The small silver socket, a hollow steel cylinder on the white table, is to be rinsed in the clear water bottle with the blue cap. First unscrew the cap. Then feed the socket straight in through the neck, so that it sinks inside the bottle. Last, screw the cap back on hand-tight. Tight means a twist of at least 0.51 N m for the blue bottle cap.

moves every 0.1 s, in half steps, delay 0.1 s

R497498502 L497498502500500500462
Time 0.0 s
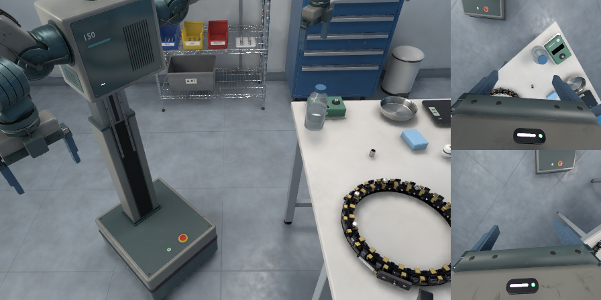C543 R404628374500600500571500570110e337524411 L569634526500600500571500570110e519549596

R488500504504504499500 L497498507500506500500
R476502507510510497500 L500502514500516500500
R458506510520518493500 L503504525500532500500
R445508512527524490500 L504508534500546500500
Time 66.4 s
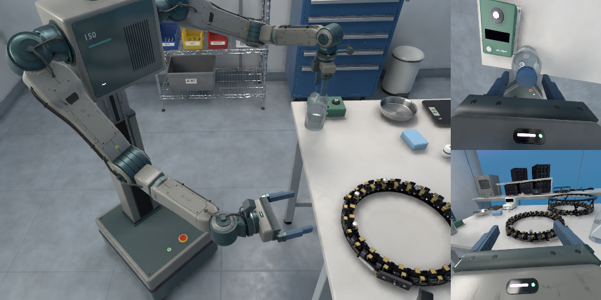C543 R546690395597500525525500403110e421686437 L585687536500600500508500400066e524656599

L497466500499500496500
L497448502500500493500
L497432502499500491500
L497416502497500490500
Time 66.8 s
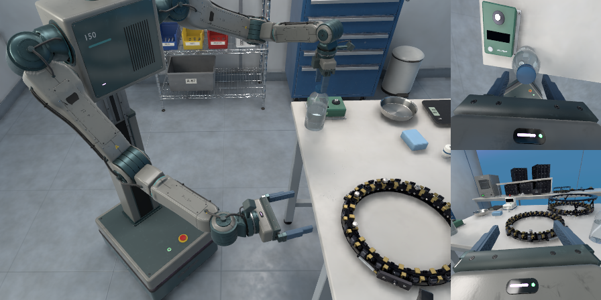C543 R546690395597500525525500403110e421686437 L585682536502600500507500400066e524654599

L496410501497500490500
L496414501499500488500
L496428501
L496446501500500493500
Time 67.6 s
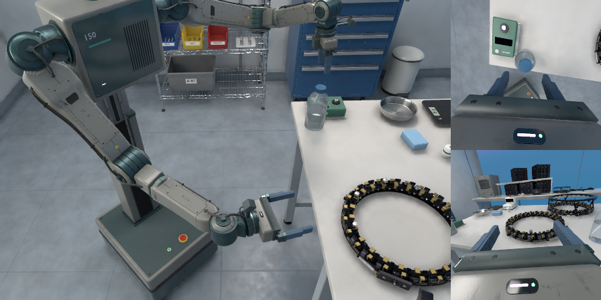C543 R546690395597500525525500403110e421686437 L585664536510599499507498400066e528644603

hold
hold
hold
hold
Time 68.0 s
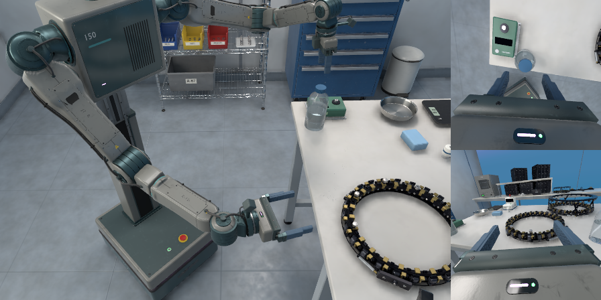C543 R546690395597500525525500403110e421686437 L585663536510599499507498400066e528644603

hold
hold
hold
hold
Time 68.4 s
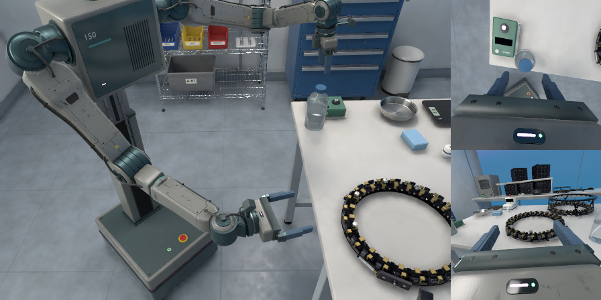C543 R546690395597500525525500403110e421686437 L585663536510599499507498400066e528644603

hold
hold
hold
hold
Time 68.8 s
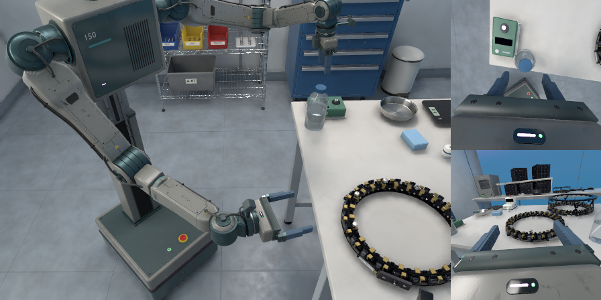C543 R546690395597500525525500403110e421686437 L585663536510599499507498400066e528644603

hold
hold
hold
hold
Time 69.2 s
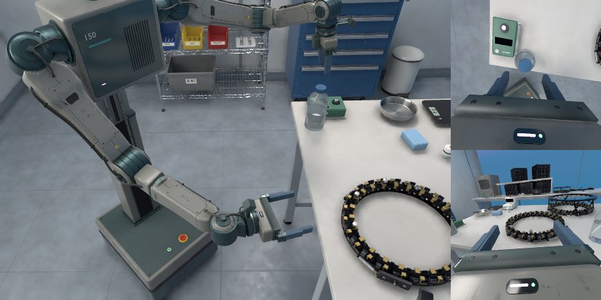C543 R546690395597500525525500403110e421686437 L585663536510599499507498400066e528644603

done
